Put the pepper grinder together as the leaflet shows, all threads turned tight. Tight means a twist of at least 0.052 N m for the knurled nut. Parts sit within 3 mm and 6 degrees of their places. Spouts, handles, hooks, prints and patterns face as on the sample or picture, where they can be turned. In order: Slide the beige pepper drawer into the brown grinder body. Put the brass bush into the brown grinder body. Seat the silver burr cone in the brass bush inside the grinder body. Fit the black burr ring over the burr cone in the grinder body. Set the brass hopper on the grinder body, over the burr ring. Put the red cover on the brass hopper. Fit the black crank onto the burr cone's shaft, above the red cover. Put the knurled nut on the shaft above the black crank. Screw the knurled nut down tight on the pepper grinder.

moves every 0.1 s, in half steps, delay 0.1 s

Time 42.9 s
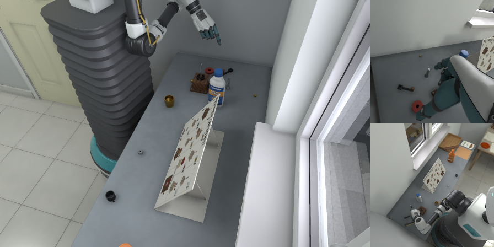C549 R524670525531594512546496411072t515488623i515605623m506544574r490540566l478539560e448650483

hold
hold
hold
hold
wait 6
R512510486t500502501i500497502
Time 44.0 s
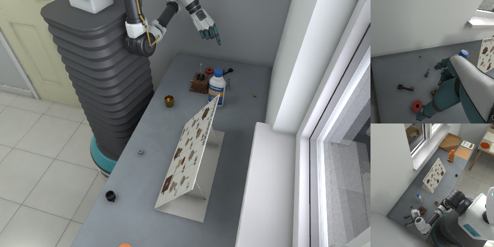C549 R523669525531594512546497411072t515488623i515605623m506544574r490540566l478539560e448650483

R526522470t500512501i500482498
R543538453500502500500i500482497
R555548443500506502500t500513501i500486494
R561556437500508500500i501487485
R565558437502508498500t500504498i501489487
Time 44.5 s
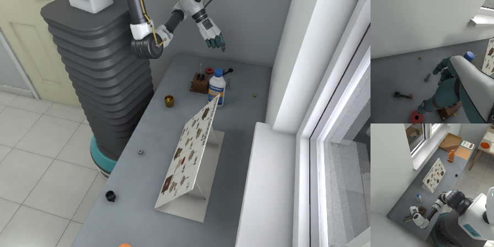C549 R532677516531594512544497410050t515500626i515587621m506544574r490540566l478539560e458644470

R567562439502510496500t500506494i501490490
R567560443502512496500t500510486i501491497
R567562441502514496500t501511483i501494499
R569560439502514494500t501510487i501495500
R567552433502516496500t501510493i501497500
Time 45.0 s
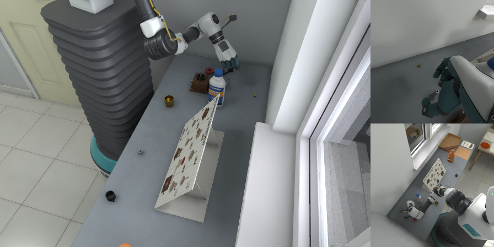C549 R550694500534593511535498406029t516513613i517570608m506544574r490540566l478539560e472635460

R563546427504518496500t501511498i500497500
R559540429504518498500t500501499
R549540437502516498500t500501499i501496498m500500499r500500498l501500498
R534536464502510498500t500501500i500499500m500500501r501500500l501500500
R518534486i500501500r500500501
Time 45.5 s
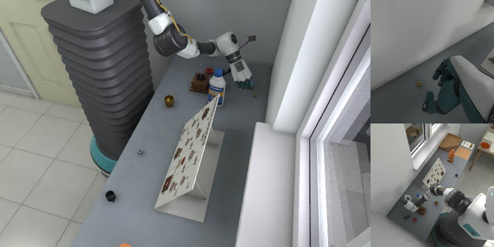C549 R566707481538592508521500402018t517522606i517566607m506544574r490540566l478539560e480633462

R506518500t500504500i499502501m500500501r500500501l500500501
R500504502498500500500t500502499i500498499m500500499
Rt501502500i500500501m500500499
Rt500503499i500497499r500500499l500500499
Rt500501501i500501501m500500501l501500500
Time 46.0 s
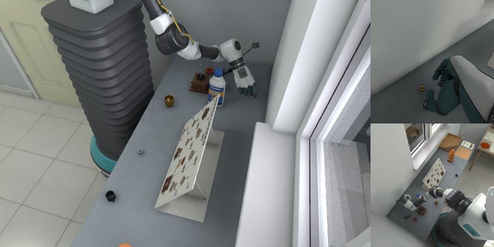C549 R569712479539592507519500402013t517527606i517566608m506544574r490540566l479539560e480635467

Ri500501500
hold
R500496502t500499500
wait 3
R508514502
R516534504500502500500
R518540506
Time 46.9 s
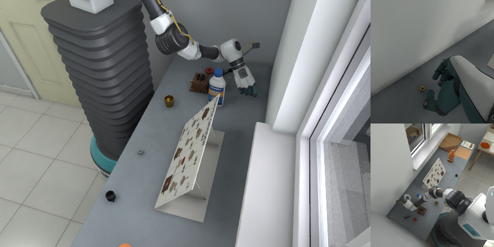C549 R570713479539592507519500402013t517527606i517567608m506544574r490540566l479539560e481636468

R514532506
R510524504
R506516504
R502506502
hold
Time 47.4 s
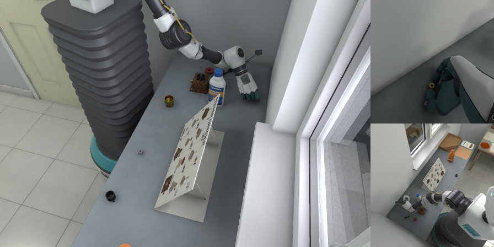C549 R574722480539592507518500402013t517528606i517567608m506544574r490540566l479539560e483639480

hold
R498498502t500504501i500495500
R498496502
R498496502
Rt500503500i500495500
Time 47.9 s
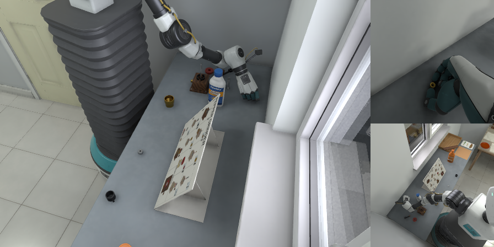C549 R574722480539592507518500402008t517530606i518563608m506544574r490540566l479539560e483639481

Ri500495500
Rt500502500
Rt500502500i501495500
Rt500503500i501495500
Rt500503500i501495500
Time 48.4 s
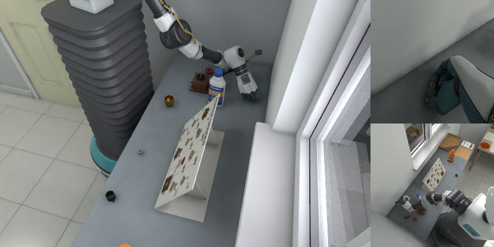C549 R574722480539592507518500402002t518533606i519557608m506544574r490540566l479539560e483639481

Rt500501499i500499499m500500499
Rt500502499i500498498m500500497r500500498l500500498
Rt500502498r500500497
Rt500504499i500496499m500500497l500500497
R498496502t500503499m500500497r500500497
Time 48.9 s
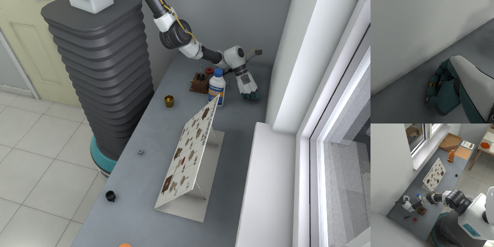C549 R574722480539592507518500402001t518534606i519556608m506544572r490540564l479539558e483639481

Ri500497499m500500497l500500498
Rm500500497r500501498l500501498
hold
R496486500
R490464500
R480442506500496500500
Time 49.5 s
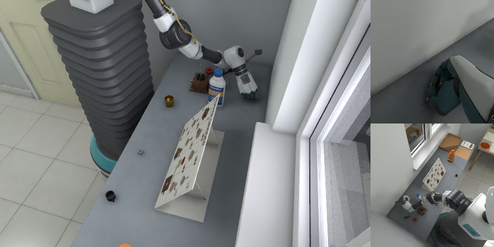C549 R573721480538592507518500402001t518534606i518556608m506544568r490541561l479540555e483639479

R462428523500490500500
R453432549500482500500
R453444577498474498500
R453452593498468498500
R451450595500466498500i501496498
